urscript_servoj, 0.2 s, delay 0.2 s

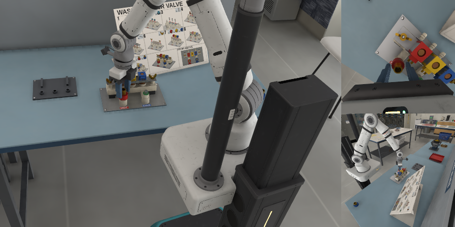R joints -35 29 120 0 31 -3, 429 257 66, 0 0 -100, 61 -79 0, 42. Torso joints 526. Base. Camera -607 564 893, 68 -34 -65, -38 -92 9
servoj([-0.6066, 0.5059, 2.0967, 0.0054, 0.5366, -0.0528])
rq_move(158)
set_torso([0.526])
set_base([0.000, 0.000, 0.0000])

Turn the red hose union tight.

servoj([-0.6065, 0.5158, 2.1003, 0.0057, 0.5219, -0.0526])
set_base([0.000, 0.000, -0.0002])
